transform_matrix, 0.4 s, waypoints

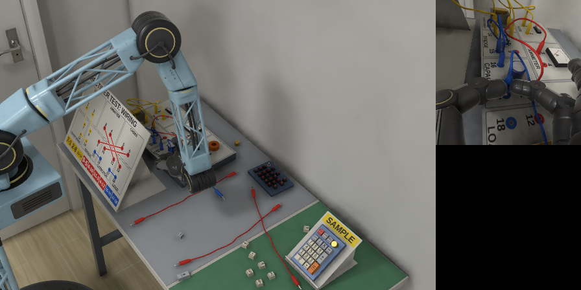R 613 -3 68, 26 88 -39, 97 -22 14, 3, tips 0 -14 156, 30 94 177, 0 12 162, -30 94 177. Base. Camera -204 -1207 1358, 49 58 -65, 76 -64 1
matrix: -0.034 0.966 0.258 0.613 0.410 -0.222 0.885 -0.003 0.912 0.136 -0.388 0.068; gripper: 0.003; thumb: 0.000 -0.014 0.156; index: 0.030 0.094 0.177; middle: 0.000 0.012 0.162; ring: -0.030 0.094 0.177
base: 0.000 0.000 0.000

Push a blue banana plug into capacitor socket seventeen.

matrix: -0.033 0.966 0.258 0.613 0.410 -0.223 0.885 -0.003 0.912 0.135 -0.389 0.065; gripper: 0.000; thumb: 0.000 -0.002 0.149; middle: 0.000 -0.010 0.147
